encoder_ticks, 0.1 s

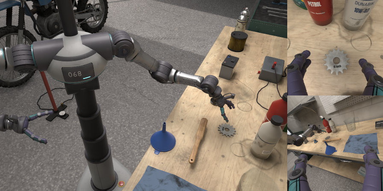R joints 140 65 16 122 29 -38 -22, 299 -125 302, 21 96 -21, 92 -26 -29, 83, tips 0 -50 96, 8 49 97, -8 49 97. L joints -3 43 -141 72 29 57 -86, 265 601 107, 43 49 -75, 70 -71 -6, 75, tips 0 43 96, 8 -43 97, -8 -43 97. Torso joints 509. Camera 848 30 866, -71 21 -67, 29 96 0
3639,2783,2225,3436,2373,1619,1800,83,0,-50,96,8,49,97,-8,49,97,2018,2539,441,2862,2373,2701,1066,75,0,43,96,8,-43,97,-8,-43,97,509

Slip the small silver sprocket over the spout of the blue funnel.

3637,2785,2228,3436,2371,1620,1802,83,0,-50,96,8,49,97,-8,49,97,2019,2538,442,2862,2372,2702,1065,74,0,43,96,8,-43,96,-8,-43,96,484
